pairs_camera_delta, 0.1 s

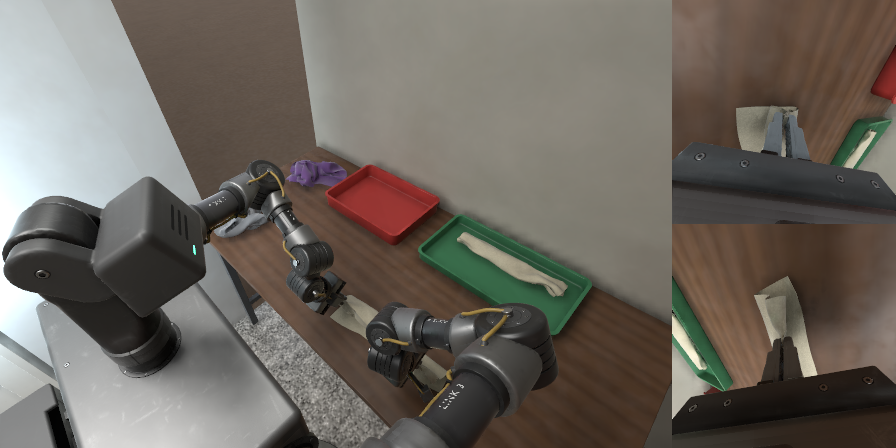R 203 353 904, 44 36 82, -58 81 -5, 2. L 15 225 1063, 45 36 82, 58 -81 4, 7. Base. Camera 1755, -9 -72 -68

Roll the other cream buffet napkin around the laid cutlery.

R: position x=-6 y=+11 z=+1 rotation rx=+1.4 ry=+1.0 rz=-1.3 grip=-2 | L: position x=-7 y=+12 z=+2 rotation rx=+1.4 ry=+1.0 rz=-1.3 grip=-2 | base forward=+0 left=+0 turn_left=+0.0
